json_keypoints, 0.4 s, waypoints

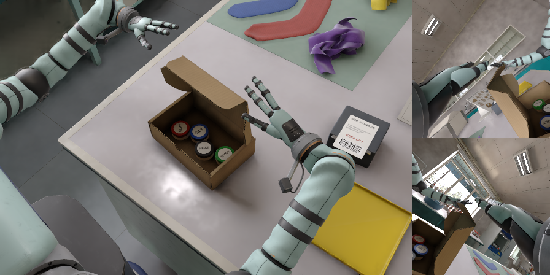R 567 -155 224, 11 78 -62, 16 60 78, 40, tips 58 74 73, 28 122 80, 5 132 81. L 571 170 224, 10 -78 -62, -15 61 -78, 43, tips 59 -71 74, 28 -122 80, 5 -131 83. Base. Camera 140 -480 924, 37 44 -82, 71 -70 -6
{"right": {"points": [553.8, -248.7, 298.1, 562.0, -173.6, 200.1, 571.8, -137.4, 247.2], "thumb": [57.8, 73.9, 73.0], "index": [28.5, 121.5, 79.9], "middle": [4.7, 131.9, 81.5]}, "left": {"points": [559.5, 263.5, 298.9, 566.4, 189.2, 199.7, 575.5, 151.0, 249.0], "thumb": [58.7, -70.8, 74.4], "index": [28.1, -121.8, 79.6], "middle": [4.5, -131.0, 83.2]}, "base": [0.0, 0.0, 0.000]}

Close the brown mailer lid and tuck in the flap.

{"right": {"points": [553.2, -248.5, 298.1, 561.4, -173.3, 200.3, 571.2, -137.4, 246.8], "thumb": [57.9, 73.1, 72.8], "index": [28.5, 121.7, 79.3]}, "left": {"points": [560.3, 263.6, 299.2, 563.9, 201.5, 185.0, 577.9, 139.8, 263.3], "thumb": [16.8, 9.6, 103.7], "index": [18.2, -90.8, 103.7], "middle": [3.6, -90.0, 105.1]}, "base": [0.0, -0.1, -0.001]}
